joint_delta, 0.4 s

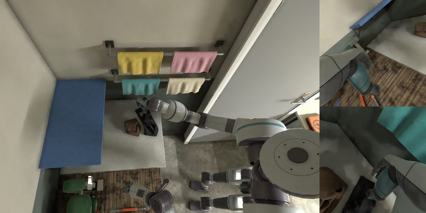R joints 38 26 -2 107 -3 -102 48, 702 -447 963, 3 -3 -100, 63 -77 4, 52, tips 22 22 153, 30 94 154, 6 94 155. L joints 63 47 -50 127 37 -86 52, 626 133 1041, 6 -1 -100, -98 16 -6, 62, tips 21 -17 153, 30 -99 154, 6 -99 154. Torso joints 524. Base. Camera 587 229 2227, -1 -49 -87, -99 -13 8

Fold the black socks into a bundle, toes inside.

R497498510482515505494486t500507500i500493500m500492500 L500500500500500500500499t500500500i500500500m500500500 B500500500
